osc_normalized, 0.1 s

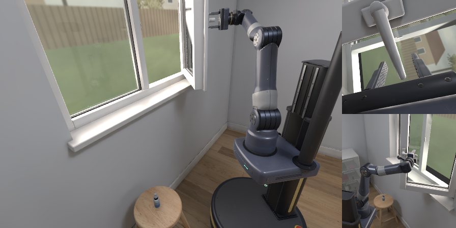R 210 -449 1418, 99 -11 0, 0 1 100, 55. Camera 570 665 1395, -7 -89 -45, -99 12 -8

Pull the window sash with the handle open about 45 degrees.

[-0.059, 0.002, 0.003, 0.001, 0.000, -0.007, -0.36]
